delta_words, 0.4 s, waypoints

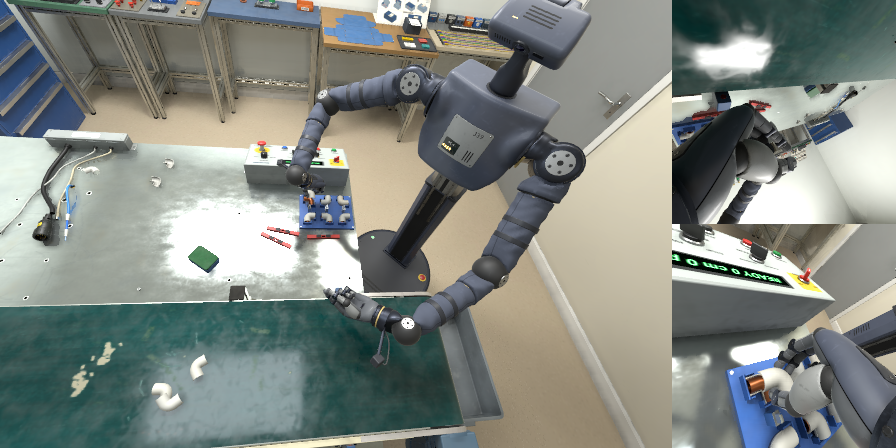R 11 937 780, 0 100 0, 67 0 75, 23, tips 15 27 124, 24 64 125, 6 64 126, -10 40 63, -21 39 57. L 77 745 270, -82 -35 46, 27 -93 -24, 0, tips 15 -36 125, 16 -58 126, 7 -44 74, -10 -40 66, -21 -40 59. Base. Camera 1011, 11 83 55, 99 -13 0

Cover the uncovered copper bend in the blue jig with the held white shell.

R down 6 away 1 ccw 1 tipleft 1 close 15t500503499i500498500m500498499r500500500l500500500 L right 0t500500500m500500500r500500500l500500500 B500500500
